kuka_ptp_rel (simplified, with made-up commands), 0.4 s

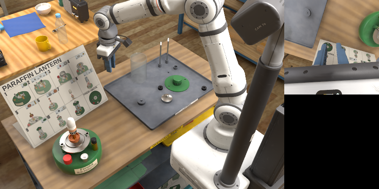R joints -25 18 99 0 64 -4, 515 215 300, -1 0 -100, -48 88 1, 22. Torso joints 559. Base. Camera -321 721 1074, 56 -45 -69, -63 -78 0

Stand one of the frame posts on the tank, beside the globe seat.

PTP_REL {A1 10.43, A2 1.20, A3 1.23, A4 0.27, A5 -2.36, A6 -14.80}
